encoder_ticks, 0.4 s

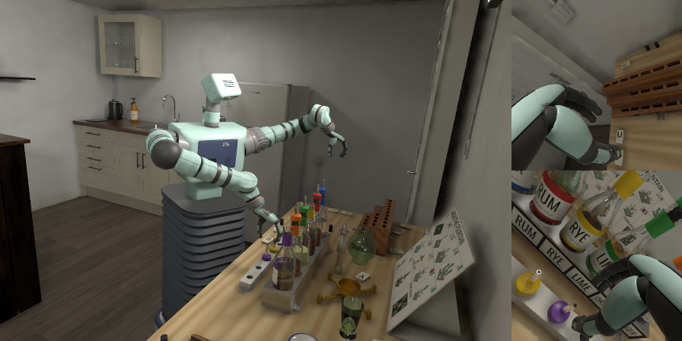R joints 95 41 -96 107 -146 60 -120, 486 -1 933, 0 -1 -100, 87 49 0, 47, tips 13 10 104, 18 69 105, 3 69 105. L joints -31 100 61 124 132 -143 149, 328 478 1161, 0 0 -100, -37 -93 0, 44, tips 13 -11 105, 18 -68 105, 3 -68 106. Torso joints 267. Base. Camera 1314 -672 1448, -79 57 -25, 57 82 6
3131,2516,952,3267,385,2730,686,47,13,10,104,18,69,105,3,69,105,1700,3184,2743,3456,3547,422,3747,44,13,-11,105,18,-68,105,3,-68,106,267,0,0,2048

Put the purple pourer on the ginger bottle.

3119,2510,947,3266,370,2724,691,46,13,10,104,18,69,105,3,69,105,1700,3184,2743,3456,3547,422,3747,45,13,-11,105,18,-68,105,3,-68,106,267,0,0,2048
